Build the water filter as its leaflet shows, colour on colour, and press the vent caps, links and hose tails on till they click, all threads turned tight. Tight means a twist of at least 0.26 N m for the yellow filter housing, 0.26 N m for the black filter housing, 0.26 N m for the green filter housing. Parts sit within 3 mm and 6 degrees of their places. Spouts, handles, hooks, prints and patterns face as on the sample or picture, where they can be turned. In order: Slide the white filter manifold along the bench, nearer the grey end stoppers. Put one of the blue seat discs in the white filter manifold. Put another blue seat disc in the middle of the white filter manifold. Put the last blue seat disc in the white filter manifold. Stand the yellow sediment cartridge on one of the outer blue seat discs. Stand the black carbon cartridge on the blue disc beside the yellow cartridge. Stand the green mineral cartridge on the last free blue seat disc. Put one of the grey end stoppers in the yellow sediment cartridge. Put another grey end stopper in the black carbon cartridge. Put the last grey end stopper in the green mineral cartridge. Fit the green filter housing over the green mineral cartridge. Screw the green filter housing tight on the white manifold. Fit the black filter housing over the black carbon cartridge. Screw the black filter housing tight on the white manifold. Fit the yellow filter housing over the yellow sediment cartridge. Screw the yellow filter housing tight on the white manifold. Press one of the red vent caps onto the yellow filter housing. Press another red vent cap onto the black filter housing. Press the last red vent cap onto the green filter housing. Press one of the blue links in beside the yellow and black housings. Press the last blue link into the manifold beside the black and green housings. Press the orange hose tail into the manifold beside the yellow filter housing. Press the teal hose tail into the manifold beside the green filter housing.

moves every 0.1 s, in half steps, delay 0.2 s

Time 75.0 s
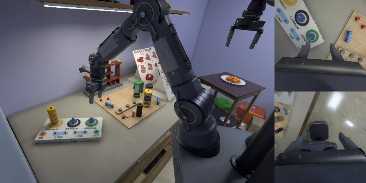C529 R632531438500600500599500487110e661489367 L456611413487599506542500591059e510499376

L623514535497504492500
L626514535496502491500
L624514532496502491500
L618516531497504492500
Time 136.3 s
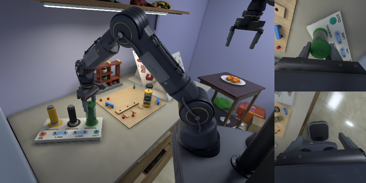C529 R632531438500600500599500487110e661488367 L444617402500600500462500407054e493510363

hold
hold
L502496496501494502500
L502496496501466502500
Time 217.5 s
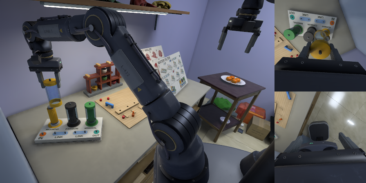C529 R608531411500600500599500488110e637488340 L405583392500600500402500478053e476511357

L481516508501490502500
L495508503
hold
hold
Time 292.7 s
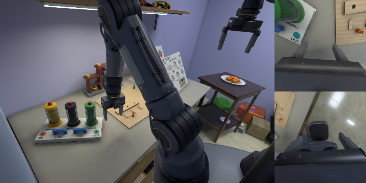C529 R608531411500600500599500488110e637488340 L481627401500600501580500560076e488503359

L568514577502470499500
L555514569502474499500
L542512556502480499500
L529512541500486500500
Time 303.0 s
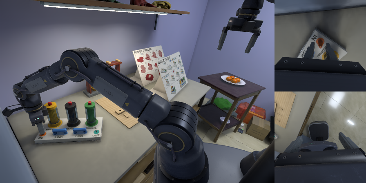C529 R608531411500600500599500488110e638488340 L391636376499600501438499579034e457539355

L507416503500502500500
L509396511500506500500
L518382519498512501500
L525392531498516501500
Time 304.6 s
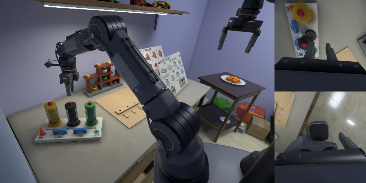C529 R608531411500600500599500488110e637488340 L418604414492600500499500600034e477516365

L558552577501540504500
L556558573503538505500
L550562568503532505500
L539562551502524503500
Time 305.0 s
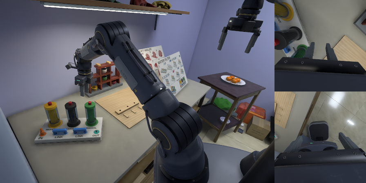C529 R608531411500600500599500488110e637488340 L430614431489599503526500596034e479521373

L530560538501518502500
L518550519501512502500
L508532509
L504518499500502500500
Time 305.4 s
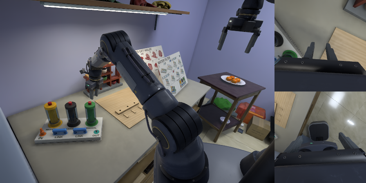C529 R608531411500600500599500488110e637488340 L439628442488599506545500589034e480529381

L502506499
L501500497
hold
hold
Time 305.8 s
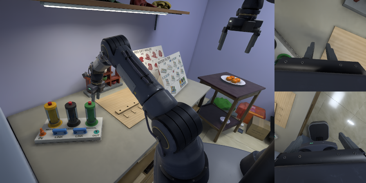C529 R608531411500600500599500488110e637488340 L440633444488599506547500588034e480532383

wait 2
B505496500
B514490500
B525483500
B535476500
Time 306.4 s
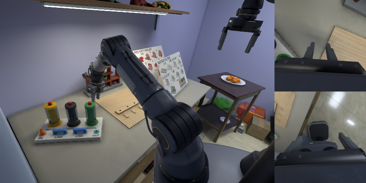C529 R608530412500600500599500488110e639488342 L440633444488599507547500588034e482532385

B543470500
B549465500
B553463500
B555461500
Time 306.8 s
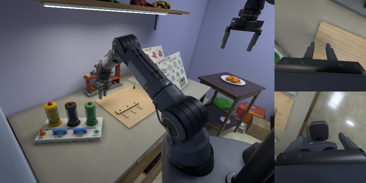C529 R619531424500600500599500488110e649488353 L451633456488599506547500588034e492532395

B554462500
B553463500
B549466500
B543470500
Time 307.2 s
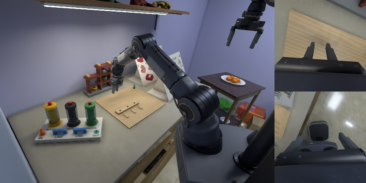C529 R638531444500600500599500488110e667488373 L469633477488599506547500588034e510533416

B534476500
B524483500
B514490500
hold
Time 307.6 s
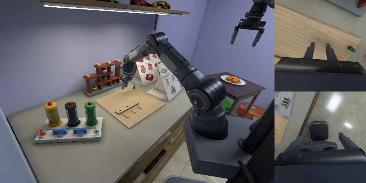C529 R653531461500600499599500488110e682488390 L485633494488599506547500588034e525532432

hold
hold
hold
hold
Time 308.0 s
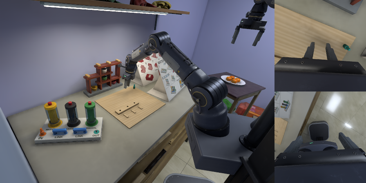C529 R655531464500600500599500488110e685488393 L487633496488599506547500588034e528532435

hold
hold
hold
L507492507
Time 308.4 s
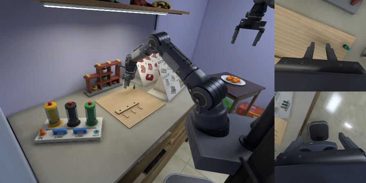C529 R655531464500600500599500488110e685488393 L487633496488599506547500588034e528532435

L518486519
L533486538
L543490553
L547494563
L547498563
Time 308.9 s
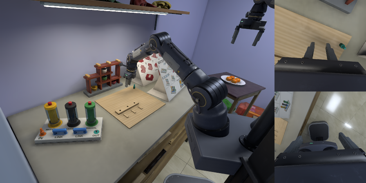C529 R655531464500600500599500488110e685488393 L490631501488599506547500588034e530533437

L544502555
L536504543
L522506526
L513506516
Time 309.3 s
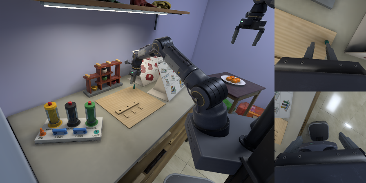C529 R655531464500600500599500488110e685488393 L500632514488599506547500588034e536540445

L506504506
L503500501
hold
hold
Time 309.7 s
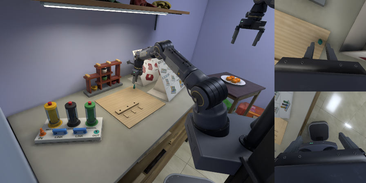C529 R655531464500600500599500488110e685488393 L503633518488599506547500588034e538544448

hold
L501508497
L501518497
L501530497
L501534497
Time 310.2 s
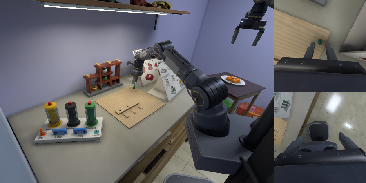C529 R655531464500600500599500488110e685488393 L503635518488599506547500588034e537545448

L502528496501500502500
L503516498
L502504499
hold
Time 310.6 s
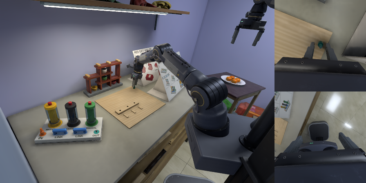C529 R655531464500600500599500488110e685488393 L503641518487599507547500588034e537548449

hold
hold
L503498498500500500467
hold
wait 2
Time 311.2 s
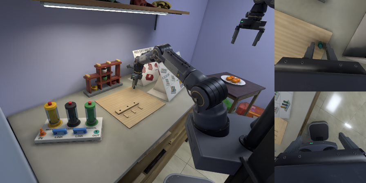C529 R655531464500600500599500488110e685488393 L503642518487599507547500588034e537549449

hold
hold
L499490496
L499478491
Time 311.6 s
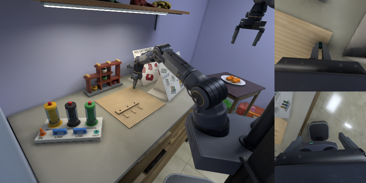C529 R655531464500600500599500488110e685488393 L503642518487599507547500588010e537549449

L493466476
L486462450
L473464420
L462468393
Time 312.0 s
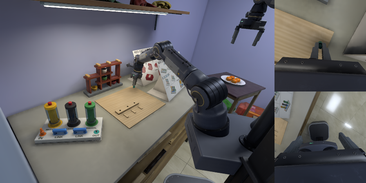C529 R655531464500600500599500488110e685488393 L501637513487599507547500588010e536541446

L457474377
L458480372
L459484373
L457486370
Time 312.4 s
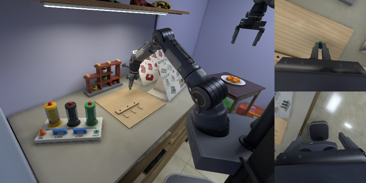C529 R655531464500600500599500488110e685488393 L493632493487599507547500588010e532528435

L456488373e472460425
L457488370
L458490372
L457492375
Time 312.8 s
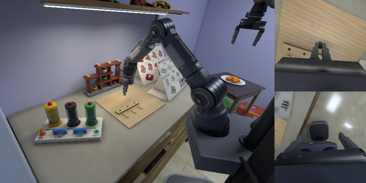C529 R655531464500600500599500488110e685488393 L483629463487599507547500588010e525515416

L457492375
L456492368
L457494370500498500500
L455496371
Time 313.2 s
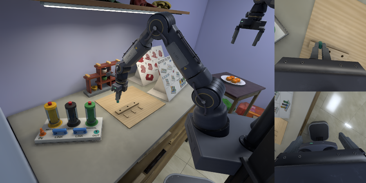C529 R655531464500600500599500488110e685488393 L474628436487599507547500588010e522510402

L455496371
L457498370
L460500378
L461504384
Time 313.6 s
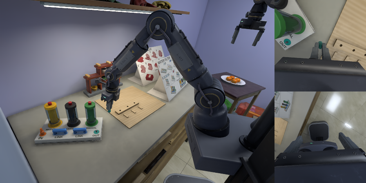C529 R655531464500600500599500488110e685488393 L464627410488599507546500589010e519509389

L467506404
L475510423
L481510443e485516467
L488514464
